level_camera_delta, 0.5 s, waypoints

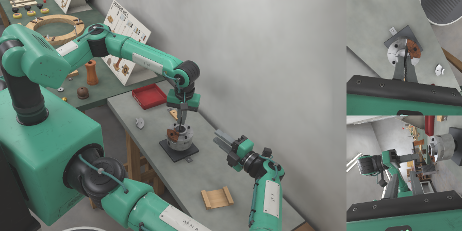R 189 762 758, -67 -1 74, -1 100 1, 26. L 71 805 879, -1 100 1, -98 -1 22, 4. Base. Camera 1855, 3 66 75, 100 -5 0

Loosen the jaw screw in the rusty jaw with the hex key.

R523499475500500500500 L506523500500487500496 B500500500
